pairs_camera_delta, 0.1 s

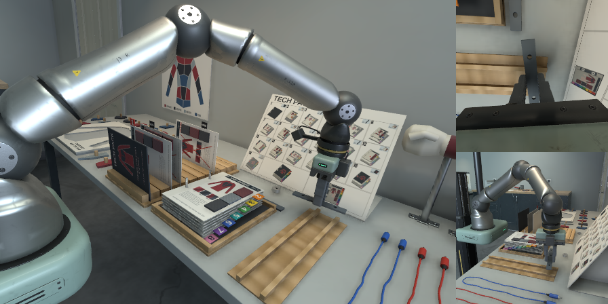R 227 115 619, -9 94 34, 57 -23 79, 19. Camera 349, 8 -94 -33

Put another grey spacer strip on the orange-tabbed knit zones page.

position x=-43 y=-28 z=+2 rotation rx=+2.6 ry=-12.4 rz=-3.3 grip=-19
